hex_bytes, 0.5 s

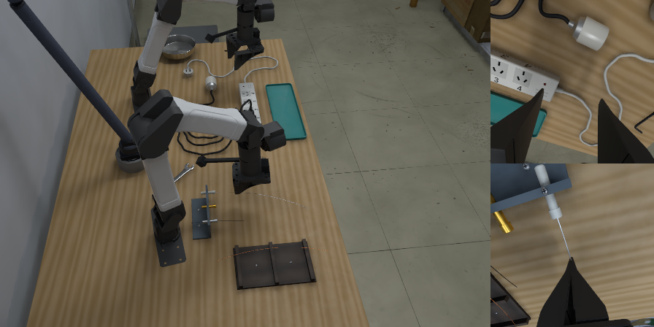R -24 980 825, 6 100 1, -4 -1 100, 0. L -45 918 1379, -2 100 -2, -31 1 95, 75. Camera 1028, 0 72 69, 100 0 0

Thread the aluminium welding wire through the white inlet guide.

9338087B67E574D74FFFF800800800800800800000
